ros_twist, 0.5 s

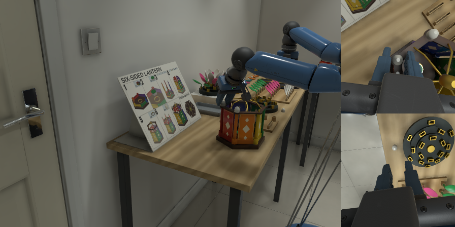R 339 -371 191, 0 1 -100, 100 8 0, 24. L 481 97 166, 41 -41 -81, -71 -70 0, 27. Base. Camera 126 1092 489, 48 -81 -34, -86 -51 0

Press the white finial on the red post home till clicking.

right_twist: {linear: {x: 0.000, y: 0.000, z: 0.000}, angular: {x: 0.00, y: 0.00, z: 0.00}}
right_gripper: {position: 0.024}
left_twist: {linear: {x: -0.006, y: 0.008, z: 0.033}, angular: {x: 0.27, y: 0.26, z: 0.00}}
left_gripper: {position: 0.027}
cmd_vel: {linear: {x: 0.000, y: 0.000}, angular: {z: 0.000}}
